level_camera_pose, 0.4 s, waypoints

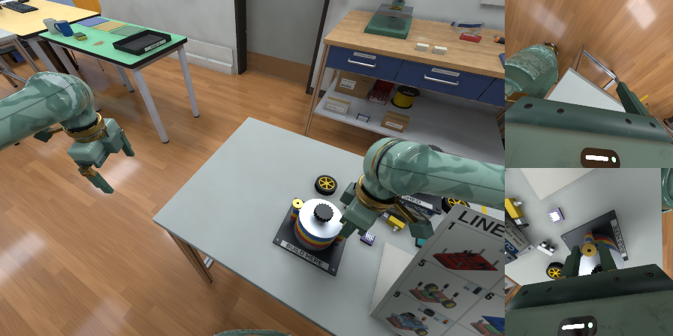R 221 455 211, 0 100 -1, -67 -1 -74, 32. L -340 419 347, 0 100 1, 7 -1 100, 110. Base. Head 0 50. Camera 568, 0 77 64, 100 0 0
R555614303500600499433499426032 L415605337500600501507499600110 B500500500 E500500

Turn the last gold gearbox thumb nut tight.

R555614303500600499401500483019 E499501
